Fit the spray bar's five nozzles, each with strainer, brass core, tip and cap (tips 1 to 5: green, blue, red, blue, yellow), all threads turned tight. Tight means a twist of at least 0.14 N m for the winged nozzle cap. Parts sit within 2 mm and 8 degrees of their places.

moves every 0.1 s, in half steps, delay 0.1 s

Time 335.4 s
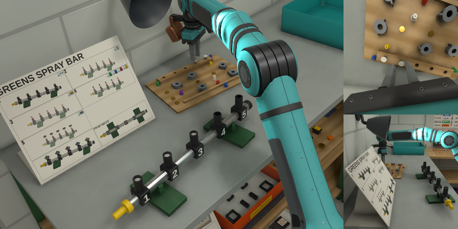C538 R504685572500600500451500413026

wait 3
R499496498
hold
hold
R498502497
R495508496
R495514496
R498514497
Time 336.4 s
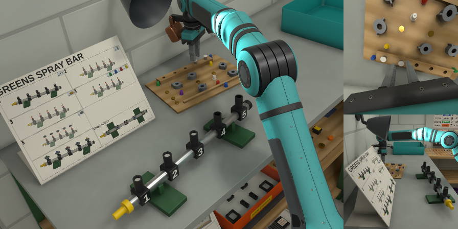C538 R503685572500600500451500413026

R501510497
R501504497
hold
R498498497500500500486
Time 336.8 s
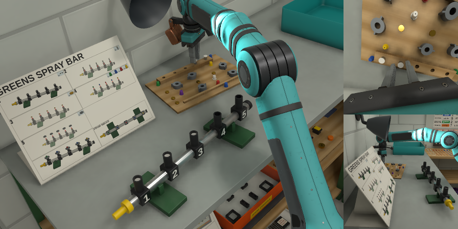C538 R503687572500600500451500413026

hold
hold
hold
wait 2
R501476497
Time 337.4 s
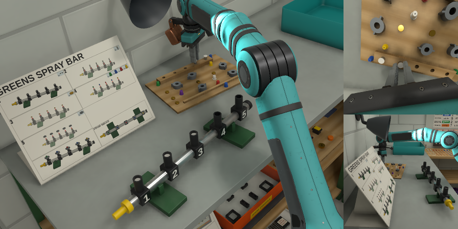C538 R503688572500600500451500413014

R501452497
R503418489
R506398474
R518398437
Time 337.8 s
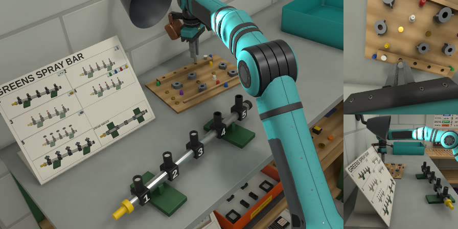C538 R503680571500600500451500413014

R527410400
R538432367
R541452344
R539470332
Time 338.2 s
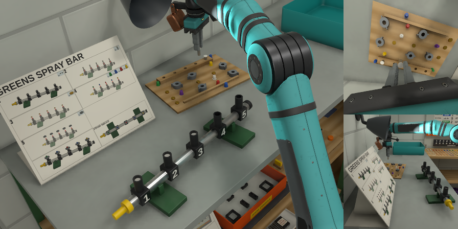C538 R508667556500600500451500413014

R531478327
R526480325
R519480325
R513480323
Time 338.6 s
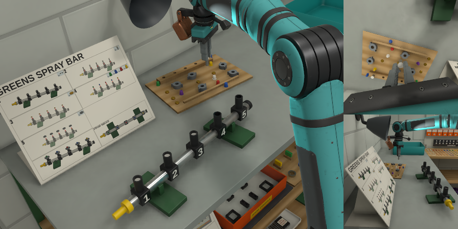C538 R513663529500600500451500413014

R507480321
R505482321
R503482322
R501484323
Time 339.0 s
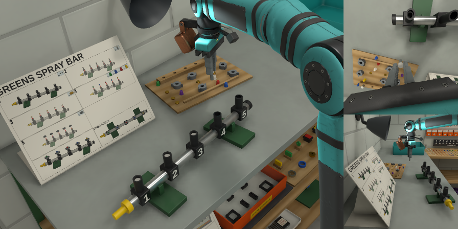C538 R514661501500600501451500413014

R501484325
R500490337
R499494354
R499504388
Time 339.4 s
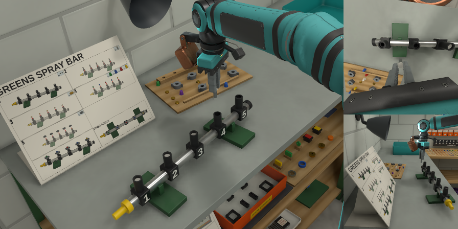C538 R514659474500600501451501413014

R499512420
R500512454
hold
hold
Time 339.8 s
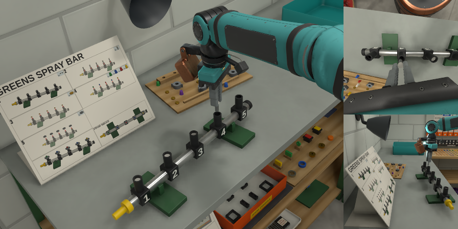C538 R514661462500600500451500413014

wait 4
R502498499
hold
hold
R502498499
hold
hold
R501504497
R503512496
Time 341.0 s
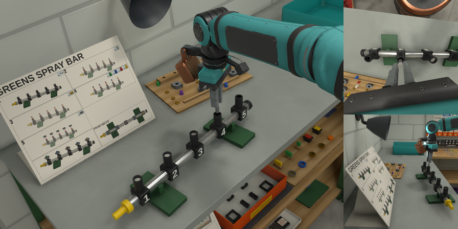C538 R514661461500600500451500413014

R503520496
R503526496
R501528497
R501528497
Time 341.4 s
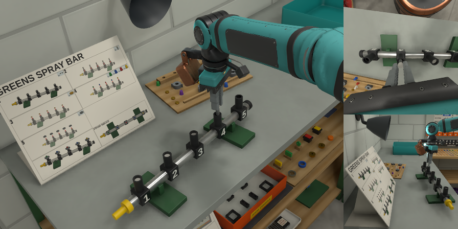C538 R514664461500600500451500413014

R499526498
R502522499
hold
R502506499
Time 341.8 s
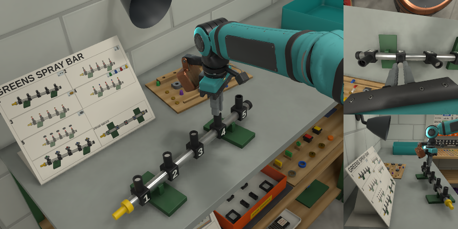C538 R514668461500600500451500413014

hold
hold
hold
R499498498500500500508
hold
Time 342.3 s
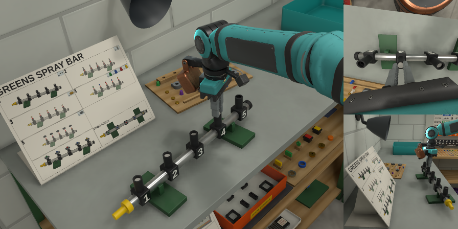C538 R514669461500600500451500413014

hold
hold
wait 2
R502486503
R502476515
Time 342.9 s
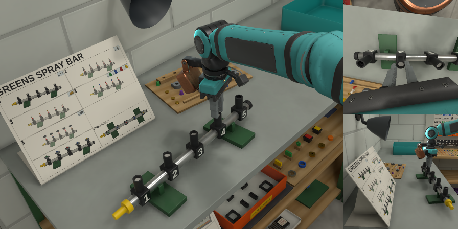C538 R514669461500600500451500413022

R502478545
R502490577502500499504
R500502615
R501510640
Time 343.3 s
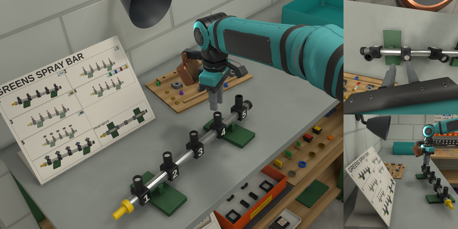C538 R514667469500600500451500413026

R500516656
R502518664
R502520666
R501520669
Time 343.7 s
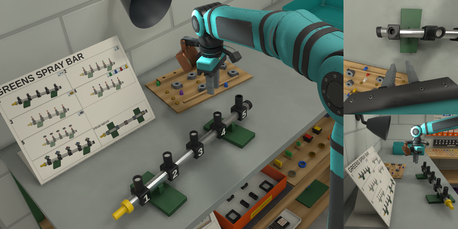C538 R514669493500600500451500413026

R501522669
R501522669
R502522666
R502522666
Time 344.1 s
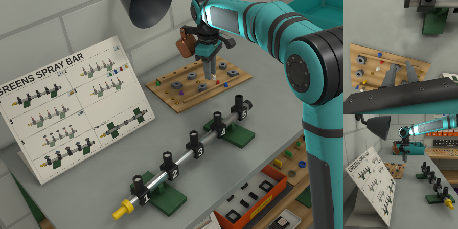C538 R514673521500600500451500413026

R500522667
R500524667
R500526667
R500526663
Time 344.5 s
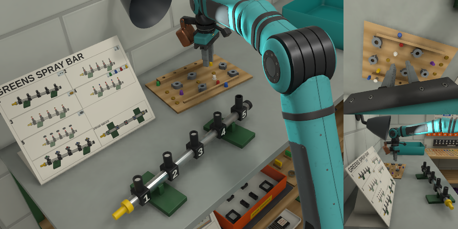C538 R514677548500600500451500413026

R500528651
R501528632
R499526601
R500524569
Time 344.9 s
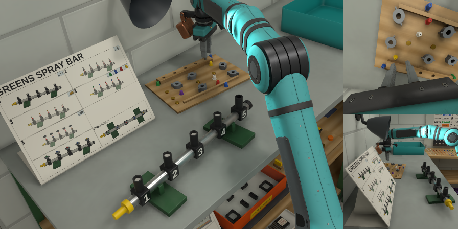C538 R515682572500600500451500413026

R500516537
hold
hold
hold
